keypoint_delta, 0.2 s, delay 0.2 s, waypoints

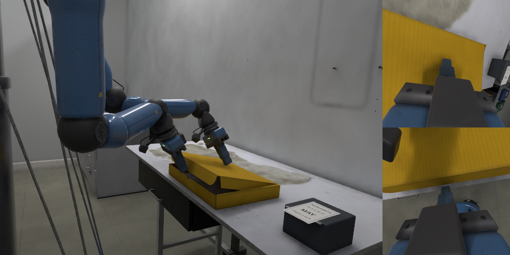R -16 285 927, 41 88 22, 47 0 -88, 0. L 148 282 1028, 50 85 -19, 42 -43 -80, 0. Base. Camera 1087, 1 15 99, 100 -4 0

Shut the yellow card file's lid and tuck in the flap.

R509502503499498502499499502 L499503500502498497498502505 B500500500
